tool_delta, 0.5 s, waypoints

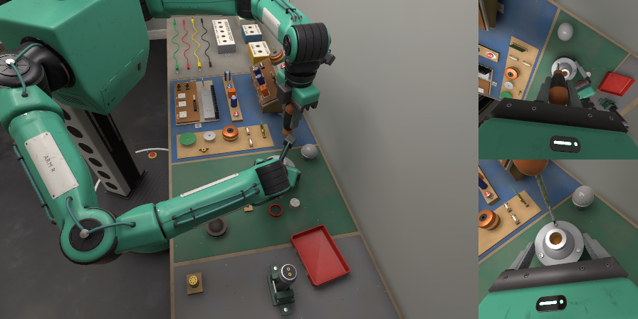R 121 644 476, 23 72 66, 94 1 -34, 98. L 136 484 518, 0 100 1, 44 1 -90, 29. Base. Camera 1497, 0 78 62, 100 0 0

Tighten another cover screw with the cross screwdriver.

R501500501500501500490 L500500500500499427471 B500500500
